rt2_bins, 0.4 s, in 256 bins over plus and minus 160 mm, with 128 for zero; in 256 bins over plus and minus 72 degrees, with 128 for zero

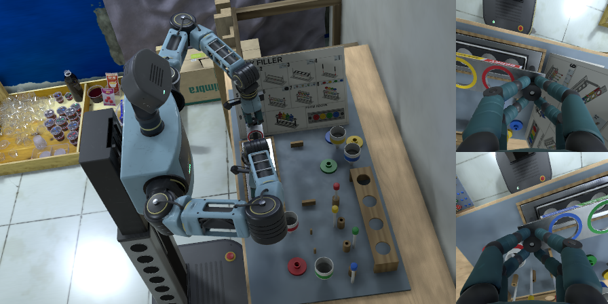R 327 -41 159, 0 0 -100, 31 95 0, 6, tips 19 -10 131, 19 12 131, -19 10 131, -19 -11 131. L 328 269 158, 0 0 -100, -20 98 0, 6, tips 19 11 131, 19 -10 131, -19 -13 131, -19 11 131. Base. Camera 334 -988 1601, -6 62 -79, 99 -8 -14

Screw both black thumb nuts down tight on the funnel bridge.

0 128 128 127 128 128 58 255 127 134 126 128 118 125 128 119 124 128 138 124 128 128 128 128 128 58 255 128 119 124 128 141 121 128 141 122 128 115 122 128 128 128
